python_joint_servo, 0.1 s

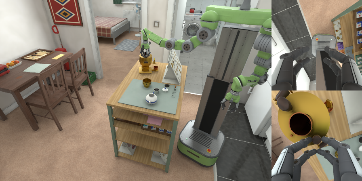R joints 91 44 27 36 130 135 -51, 73 -795 1082, 0 0 -100, 1 100 0, 24, tips 18 -20 147, 18 20 146, -18 8 143, -18 -8 143. L joints -20 -32 4 138 127 139 -123, 238 133 936, 0 0 -100, 0 -100 0, 40, tips 18 28 146, 18 -28 146, -18 -28 146, -18 28 146. Torso joints 842. Base. Camera 1414 153 1794, -63 -51 -58, -62 78 -2
right.servo_j([1.595, 0.760, 0.477, 0.626, 2.264, 2.363, -0.894])
right.gripper.move(0.024)
right.move_thumb(0.018, -0.020, 0.147)
right.move_index(0.018, 0.020, 0.146)
right.move_middle(-0.018, 0.008, 0.143)
right.move_ring(-0.018, -0.008, 0.143)
left.servo_j([-0.354, -0.566, 0.068, 2.401, 2.214, 2.433, -2.148])
left.gripper.move(0.040)
left.move_thumb(0.018, 0.028, 0.146)
left.move_index(0.018, -0.028, 0.146)
left.move_middle(-0.018, -0.028, 0.146)
left.move_ring(-0.018, 0.028, 0.146)
torso.move(0.842)
base.move(0.000, 0.000, 0.000)

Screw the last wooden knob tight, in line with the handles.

right.servo_j([1.597, 0.692, 0.590, 0.577, 2.265, 2.359, -1.329])
right.gripper.move(0.027)
right.move_thumb(0.018, -0.022, 0.147)
right.move_index(0.018, 0.021, 0.146)
right.move_middle(-0.018, 0.011, 0.143)
right.move_ring(-0.018, -0.009, 0.143)
left.move_index(0.018, -0.027, 0.146)
left.move_middle(-0.018, -0.027, 0.146)
left.move_ring(-0.018, 0.027, 0.146)
